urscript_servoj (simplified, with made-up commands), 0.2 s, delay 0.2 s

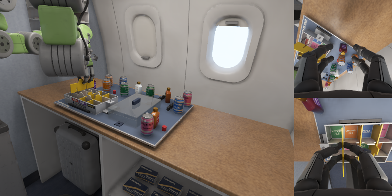R joints -46 0 76 30 134 131 -91, 412 154 137, 0 4 -100, 0 -100 -4, 0, tips 18 -6 146, 18 6 146, -18 6 145, -18 -6 145. L joints 23 -16 90 47 116 165 -58, 481 321 221, 10 -14 -98, 82 57 0, 49, tips 18 33 146, 18 -33 146, -18 -33 146, -18 33 146. Torso joints 751. Base. Camera -196 -629 435, 79 48 -38, 54 -84 5
right: servoj([-0.8024, -0.0078, 1.3326, 0.5153, 2.3402, 2.2807, -1.5915])
right: rq_move(255)
right: set_thumb([0.018, -0.006, 0.146])
right: set_index([0.018, 0.006, 0.146])
right: set_middle([-0.018, 0.006, 0.145])
right: set_ring([-0.018, -0.006, 0.145])
left: servoj([0.4010, -0.2743, 1.5692, 0.8158, 2.0229, 2.8811, -1.0078])
left: rq_move(155)
left: set_thumb([0.018, 0.033, 0.146])
left: set_index([0.018, -0.033, 0.146])
left: set_middle([-0.018, -0.033, 0.146])
left: set_ring([-0.018, 0.033, 0.146])
set_torso([0.751])
set_base([0.000, 0.000, 0.0000])

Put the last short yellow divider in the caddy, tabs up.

right: servoj([-0.8161, -0.0039, 1.3108, 0.5115, 2.3223, 2.2567, -1.5850])
right: set_thumb([0.018, 0.017, 0.133])
right: set_index([0.018, -0.028, 0.125])
right: set_middle([-0.018, -0.026, 0.124])
right: set_ring([-0.018, 0.025, 0.125])
left: rq_move(154)
left: set_index([0.018, -0.033, 0.147])
left: set_ring([-0.018, 0.032, 0.146])
